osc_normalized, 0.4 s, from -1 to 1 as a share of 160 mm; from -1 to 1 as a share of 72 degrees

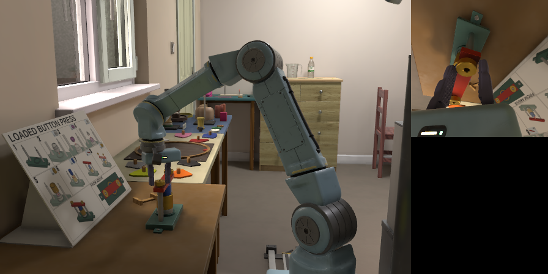R 502 -190 142, 1 1 -100, 84 55 1, 37. Camera 216 930 491, 12 -97 -19, -99 -12 -1

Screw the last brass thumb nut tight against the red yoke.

[-0.078, 0.046, 0.000, -0.007, 0.002, 0.658, -0.03]
